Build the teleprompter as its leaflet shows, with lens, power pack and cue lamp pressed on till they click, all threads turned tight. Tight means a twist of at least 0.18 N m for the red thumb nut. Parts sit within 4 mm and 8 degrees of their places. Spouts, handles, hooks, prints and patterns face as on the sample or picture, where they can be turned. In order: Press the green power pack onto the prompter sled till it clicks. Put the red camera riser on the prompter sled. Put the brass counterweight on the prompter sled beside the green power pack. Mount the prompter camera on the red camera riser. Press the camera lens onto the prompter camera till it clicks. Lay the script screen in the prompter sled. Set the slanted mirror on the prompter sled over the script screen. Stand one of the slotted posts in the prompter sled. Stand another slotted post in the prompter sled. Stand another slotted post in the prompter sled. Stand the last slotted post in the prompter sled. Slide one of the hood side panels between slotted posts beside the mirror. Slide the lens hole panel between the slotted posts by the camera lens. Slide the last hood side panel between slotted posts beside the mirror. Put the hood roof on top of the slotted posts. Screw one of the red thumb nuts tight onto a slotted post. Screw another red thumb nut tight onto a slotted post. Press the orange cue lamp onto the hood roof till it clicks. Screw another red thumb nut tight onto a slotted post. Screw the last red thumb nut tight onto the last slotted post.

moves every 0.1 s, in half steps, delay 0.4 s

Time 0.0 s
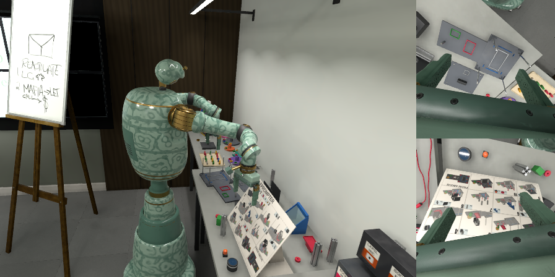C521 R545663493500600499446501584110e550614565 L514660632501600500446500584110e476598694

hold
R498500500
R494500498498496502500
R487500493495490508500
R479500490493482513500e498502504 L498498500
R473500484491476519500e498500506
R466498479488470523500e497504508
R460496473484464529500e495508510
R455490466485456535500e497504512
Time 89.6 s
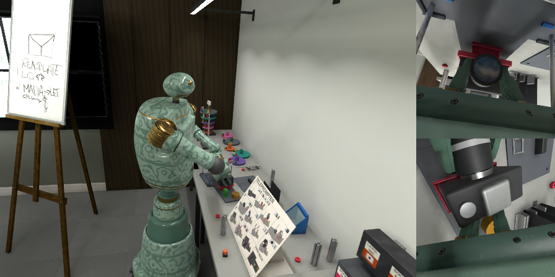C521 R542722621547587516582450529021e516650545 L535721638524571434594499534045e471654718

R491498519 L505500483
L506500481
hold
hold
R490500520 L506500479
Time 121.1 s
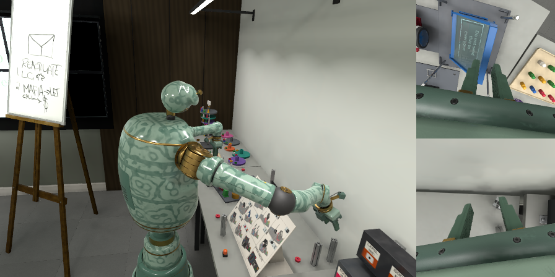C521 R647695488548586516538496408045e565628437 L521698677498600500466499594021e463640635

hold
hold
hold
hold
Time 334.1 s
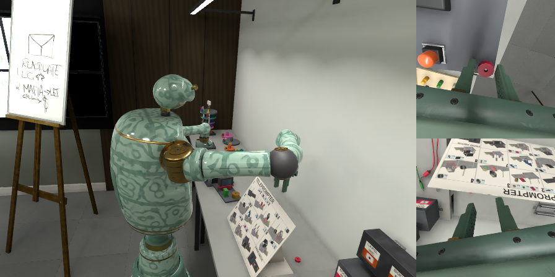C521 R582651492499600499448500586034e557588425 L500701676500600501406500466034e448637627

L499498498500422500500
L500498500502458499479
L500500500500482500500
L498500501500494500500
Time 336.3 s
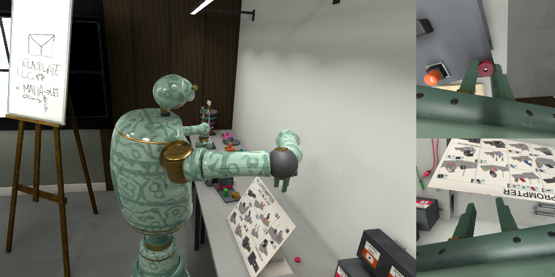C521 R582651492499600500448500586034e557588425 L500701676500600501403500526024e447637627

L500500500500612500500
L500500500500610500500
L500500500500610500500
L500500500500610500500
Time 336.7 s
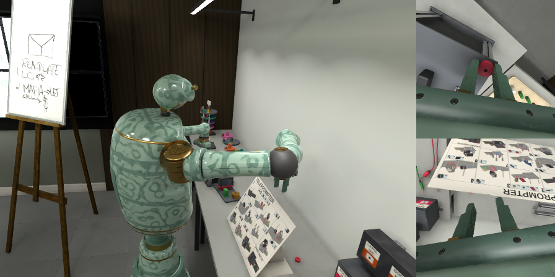C521 R582651492499600500448500586034e557588425 L500701676500600501451500587024e447637627

L500500500500610500500
L500500500500610500500
L500500500500610500500
L500500500500608500500
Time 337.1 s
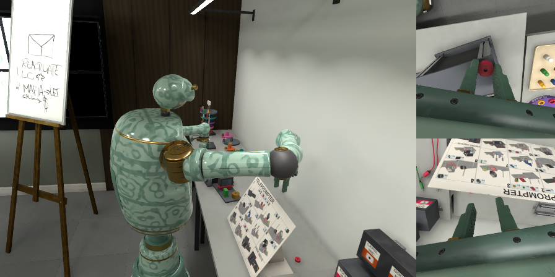C521 R582651492499600500448500586034e557588425 L500701676500600500539500592024e448636627

L499500498500590500500
L499500498500570500500
L499500498500558500500
L499500498500558500500
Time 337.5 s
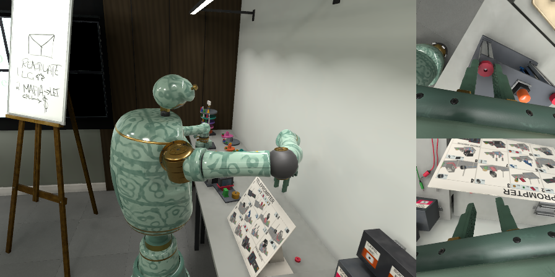C521 R582651492499600500448500586034e557588425 L500701676500600500593500536024e448636627

L499500498500558500500
L499500498500554500500
L499500498500542500500
L499500498500530500500
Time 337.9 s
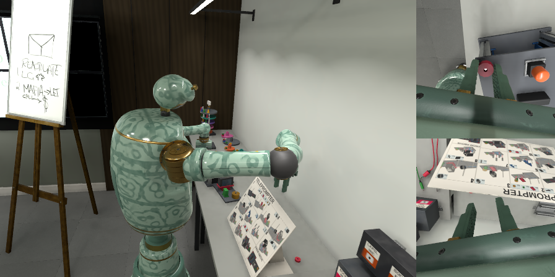C521 R582651492499600499448500586034e557588425 L500701676500600501600500492024e448637627

L499500498500522500500
L500498500500494500500
hold
hold
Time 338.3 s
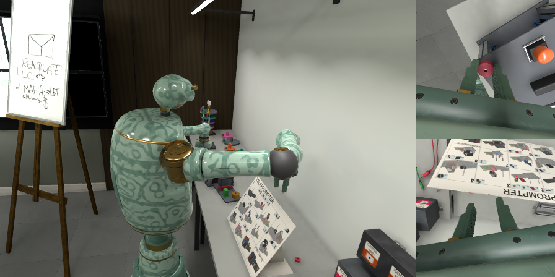C521 R582651492499600499448500586034e557588425 L500701676500600501590500457024e448637627

hold
hold
L500498500500498500510
hold
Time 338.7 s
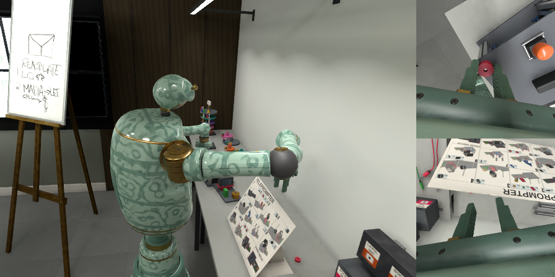C521 R582651492499600499448500586034e557588425 L500701676500600501589500454024e448637627

hold
L497500499500498500500
L497494499
L500480500
L500468500
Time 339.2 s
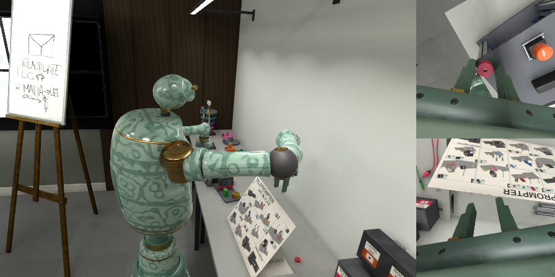C521 R582651492499600499448500586034e557588425 L500700676500600501589500455034e448636627

L500464500
L497470499
L499484498
hold
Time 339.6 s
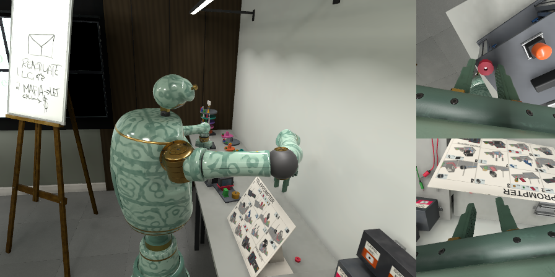C521 R582651492499600499448500586034e557588425 L500698676500600501589500455034e447635627

hold
hold
B500500502
B502502509
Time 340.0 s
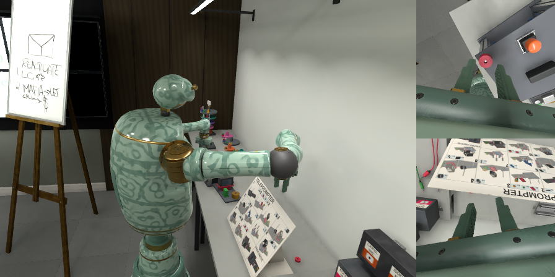C521 R582651492499600499448500586034e557588425 L500693676500600501589500455034e445634628

B505504521
L499500502 B508506534
B511508545
B513511556
B515513565
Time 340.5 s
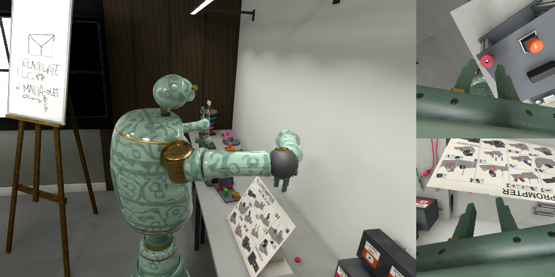C521 R582651493499600500447500585034e558588426 L499693676500600501590500456034e444634628

B516514571
B517515576
B518515579
B518515580
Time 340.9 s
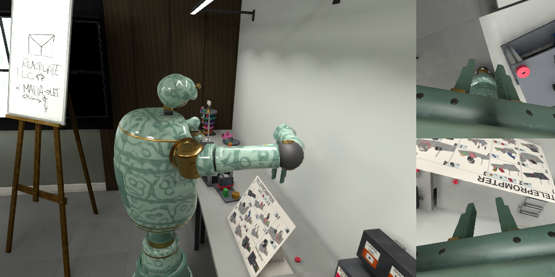C521 R584651514499600500437500578034e568588445 L479693686500600501595500468034e431634631

B517515578
B517515575
B515513568
B514512560
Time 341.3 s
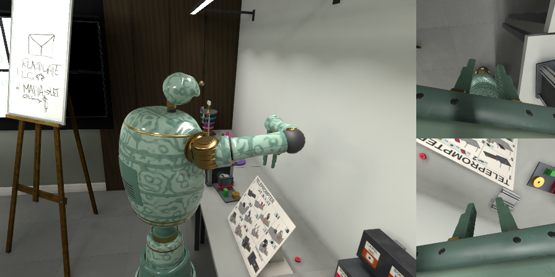C521 R580651557499600499420500560034e583588490 L436693697500600501600500492034e400634631

B512510551
B509508540
B506505528
B504503515
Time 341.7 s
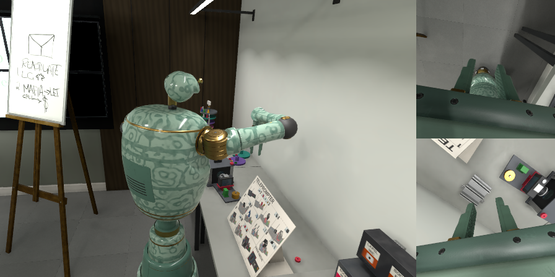C521 R569651591499600499409500542034e586588525 L398693697500600500599500513034e377634626

hold
hold
hold
hold
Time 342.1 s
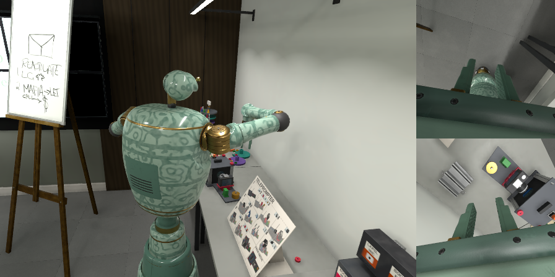C521 R560651607500600499405500532034e584588540 L379693694500600500597500524034e368634622

hold
hold
hold
R513508486502494501500
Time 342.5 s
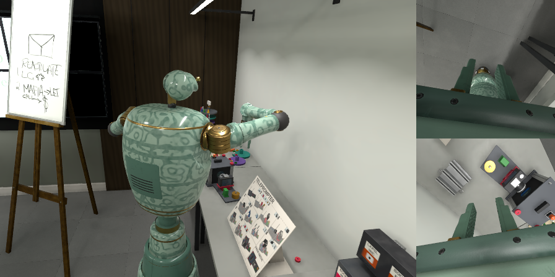C521 R560651607500600499405500531034e585588540 L379693694500600501597500524034e368634622

R525518472502486501513
R538530455503478503500
R548538444503472503500
R552546435503466503500
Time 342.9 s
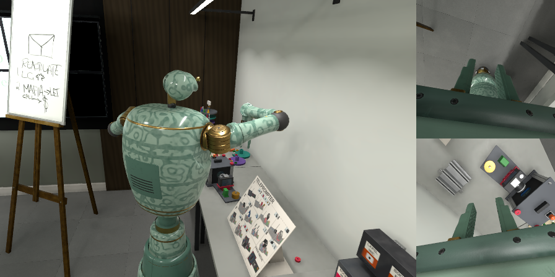C521 R561651606499600499405500530034e585589539 L379693694500600500597500524034e368634622

R554548429506464502500
R555550426506464502500
R554550423505464504500
R550550423503464503500
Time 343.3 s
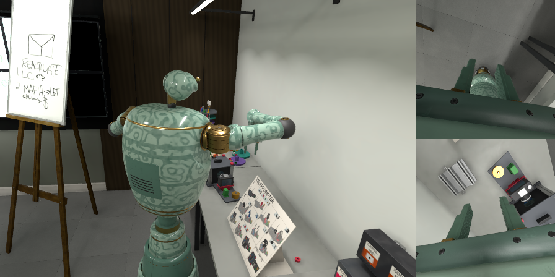C521 R570659595497600501401497511047e591596525 L379693694500600500597500524034e368634622

R548548423503464503500
R546550422506462502500
R544550421506462502500
R543548420505464504500
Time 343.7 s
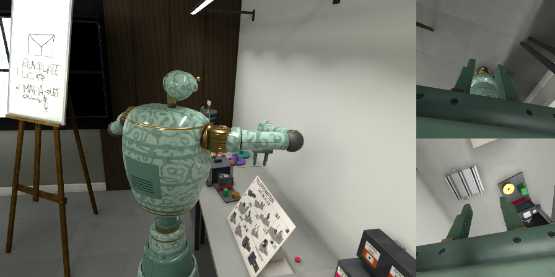C521 R580668581494600504401494487047e593602511 L379693694500600501597500524034e368634622

R541548420505464504500
R537550418506464502500
R534550419504464502500
R533548416504462502500
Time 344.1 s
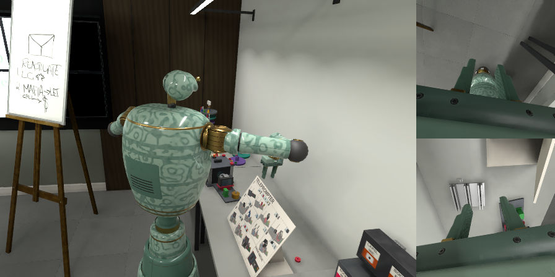C521 R590679565490599505408493461047e593606494 L379693694500600501597500524034e368634622

R531550416505462504500
R530550415505464504500
R528548414506464502500
R525548411506462502500
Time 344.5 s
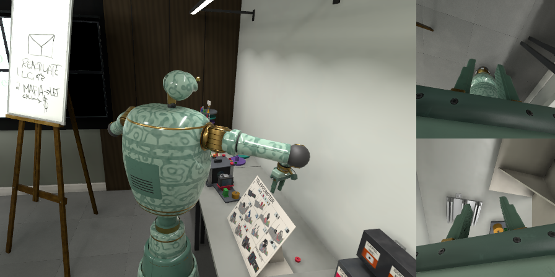C521 R598690548486599505422492438047e590606482 L379693694500600501597500524034e368634622

R523550410506462502500
R520550411503462503500
R519548410503462503500
R517550409506462502500
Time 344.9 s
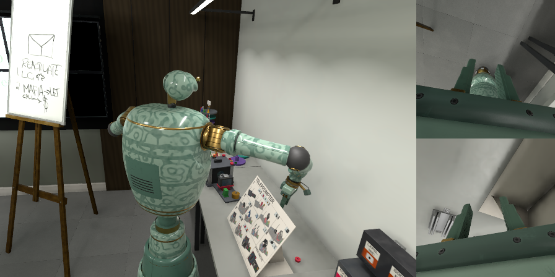C521 R604700530481598505441493420047e587606474 L379693694500600501597500524034e368634622

R516550407506464502500
R511548407506464502500
R509548406506462502500
R508546414504466502500
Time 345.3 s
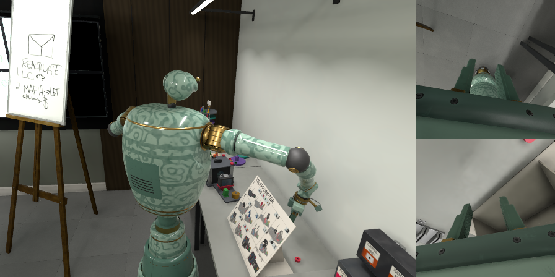C521 R608711511477597502465494406047e586606472 L379693694500600500597500524034e368634622

R507544427504470502500
R504540445502478501500
R501534466502486501500
R500520485
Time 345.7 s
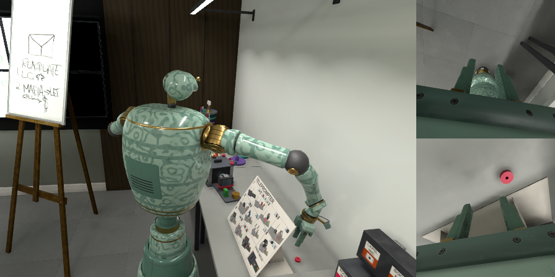C521 R610721491475597501490498400047e586609472 L379693694500600501597500524034e368634622

hold
hold
hold
R496508498498500499500
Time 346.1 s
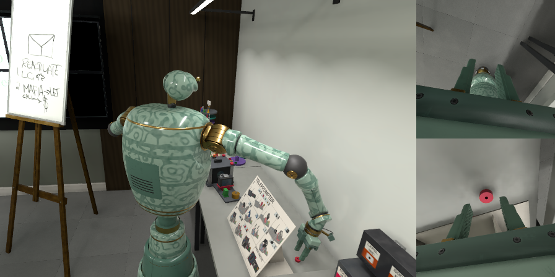C521 R611729481473596499504500400047e586615475 L379693694500600501597500524034e368634622

R494520499
R496528500
R498528499
R498518499
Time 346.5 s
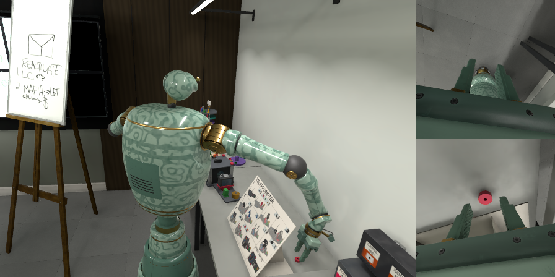C521 R611730481474596498504499400047e586616476 L379693694500600501597500524034e368634622

R500506500
hold
hold
R499500502500498500484
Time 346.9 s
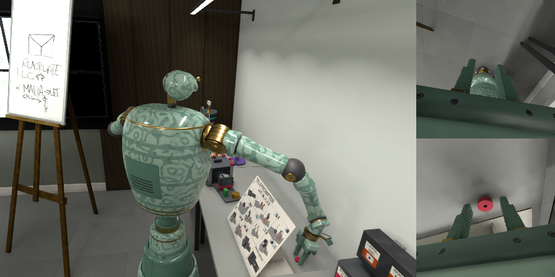C521 R610735481474596498504499400047e586621479 L379693694500600501597500524034e368634622

R499500502500498500460
R500500500500500500462
hold
hold
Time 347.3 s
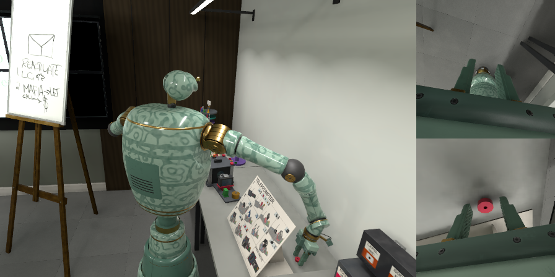C521 R610735481474597498505499400038e586621479 L379693694500600501597500524034e368634622

R498496499
R497480503
R495458507500502500500
R489434517500506500500
R481418529501510503500
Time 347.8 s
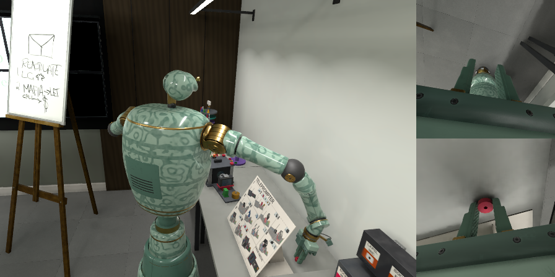C521 R610735481474597498505499400025e586621479 L379693694500600501597500524034e368634622

R475408539501512503500
R470404546499514502500
R468402549500516500500e474436459
R468400549502516501500
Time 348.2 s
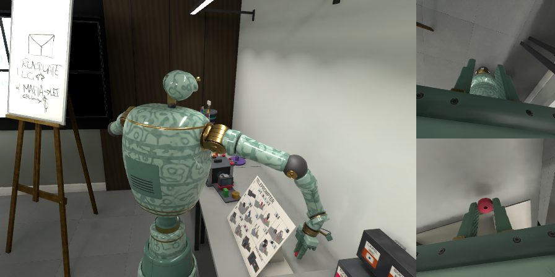C521 R609727483474597498503499400025e586613474 L379693694499600501597500524034e368634622

R466400549501516503500
R468402549501516503500
R468404549499516502500
R468402549499516502500
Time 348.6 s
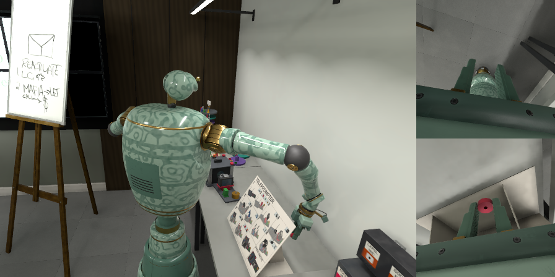C521 R603708492475597501493499400025e581598463 L379693694500600501597500524034e368634622

R468402549501516503500
R467406553501518503500
R457424564501520503500
R449446578501524503500
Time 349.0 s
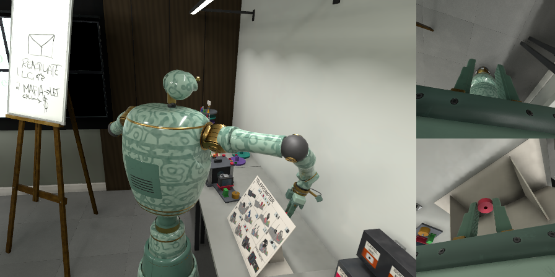C521 R597687502475597504482499402025e576588457 L379693694500600501597500524034e368634622

R444472591501528503500
R439492598499532502500
R439502598499532502500
R440504596502532501500
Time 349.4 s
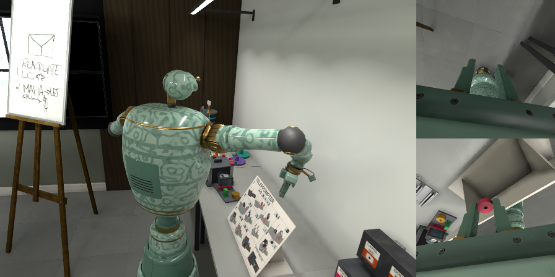C521 R590668514476597507469499405025e572581455 L379693694499600501597500524034e368634622

R440506596502532501500
R440506596502532501500
R441510597502530501500
R441516597500532500500
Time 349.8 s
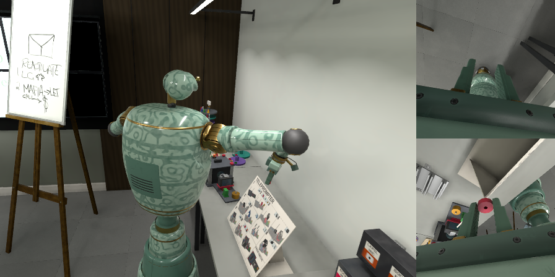C521 R578665534478597511450498414025e578585461 L379693694499600501597500524034e368634622

R442522595500532500500
R443524593500532500500
R441524592500530500500e500576613
R441524592501530498500
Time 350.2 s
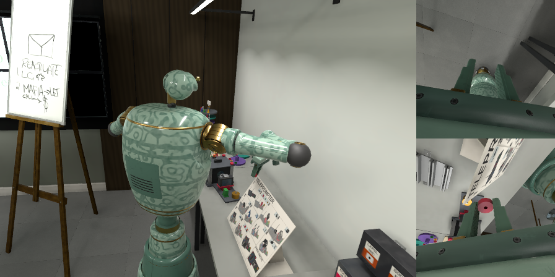C521 R564667557481597517430499429025e589610480 L379693694499600501597500524034e368634622

R441526592503530499500
R441526592502532501500
R441526592500532500500
R443526593500530500500
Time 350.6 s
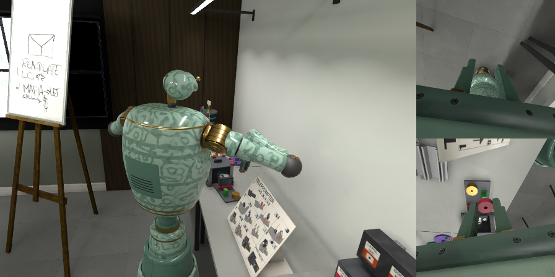C521 R553672574485597519417499444025e589625497 L379693694499600501597500524034e368634622

R444526591502530501500
R444526591502532501500
R442526591500532500500e433526591
R442526591500530500500
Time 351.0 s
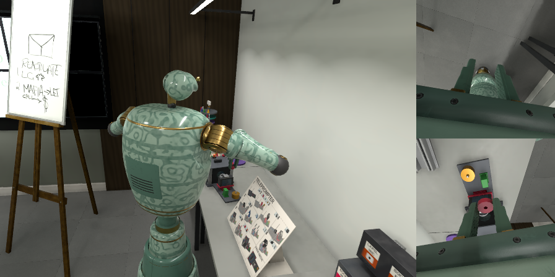C521 R541678594491597522407500464025e584635522 L379693694499600501597500524034e368634622

R444528591502530501500
R445526589503530499500
R448524582502528501500
R453522574502526501500
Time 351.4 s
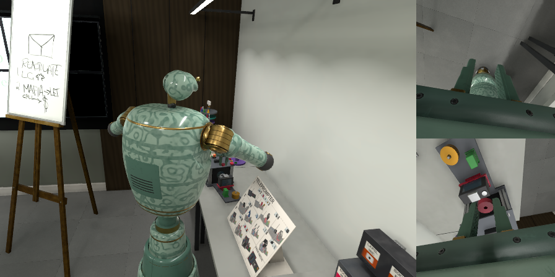C521 R529683614496597524401500485025e572641543 L379693694499600501597500524034e368634622

R467518558502520501500
R476512540502514501500
R490508519
hold
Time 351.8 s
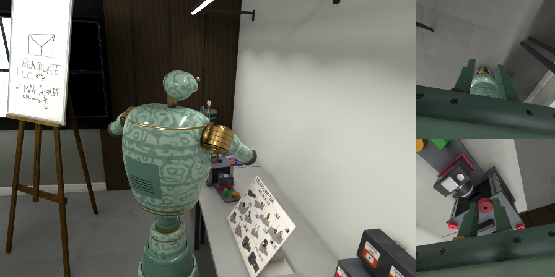C521 R517688633502597524400501506025e555642559 L379693694499600501597500524034e368634622

R503502499500500500500
hold
hold
R504522500
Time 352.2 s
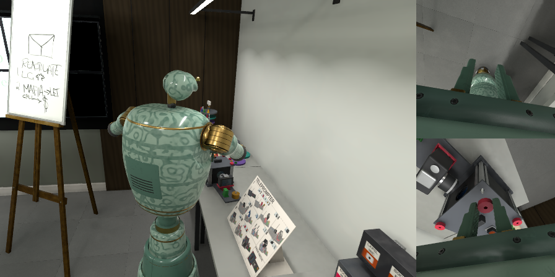C521 R511691642505597524401500517025e544641566 L379693694499600501597500524034e368634622

R508544501500502500500
R506540501
R503518499
R501510498
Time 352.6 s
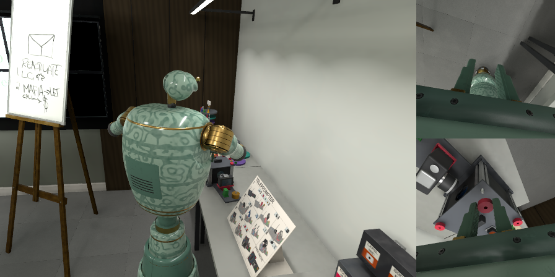C521 R511692643505597524401501517025e544641566 L379693694500600500597500524034e368634622

R501508498
R501510498
R500510500
hold
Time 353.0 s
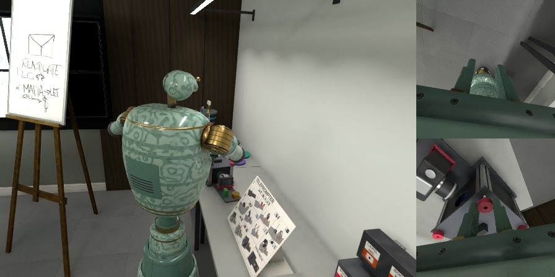C521 R512699643505597524402501518025e543643565 L379693694500600500597500524034e368634622

hold
hold
R502500501500500500510
R502500501500500500509
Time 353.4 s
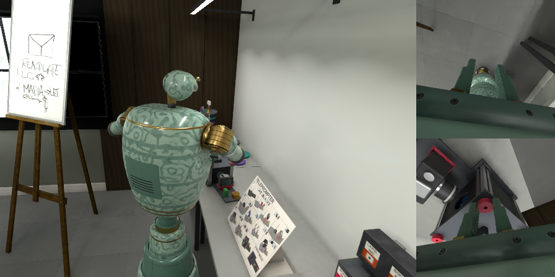C521 R512701642505597524402501518025e542644565 L379693694500600500597500524034e368634622

R500500500
hold
R499500497497500501500
R501500498486500503500
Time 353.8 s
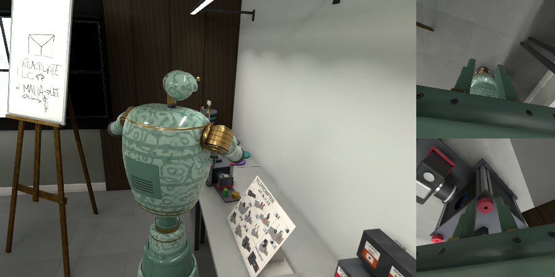C521 R513701643505597524402500518035e542644565 L379693694500600501597500524034e368634622

R500500500474500504500
R498500499467500506500
R499502497467500506500
R499500497479500504500
R499498497
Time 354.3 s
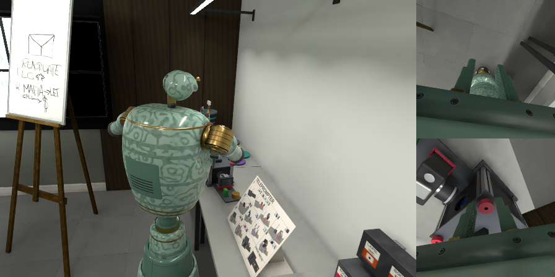C521 R513701642504598520402500518034e541643566 L379693694500600501597500524034e368634622

hold
hold
R500500500500456500500
R500500500500414500500
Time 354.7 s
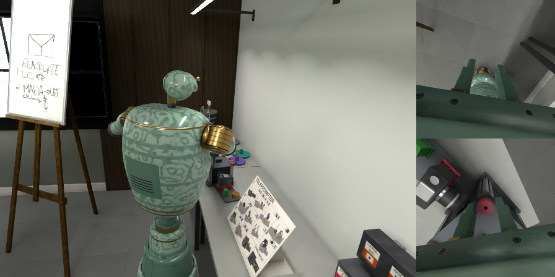C521 R512701642500600499402500518034e531636573 L379693694499600501597500524034e368634622

R500498500500396500500
R501498498500392500500
R501498498500392500500
R500500500500392500500
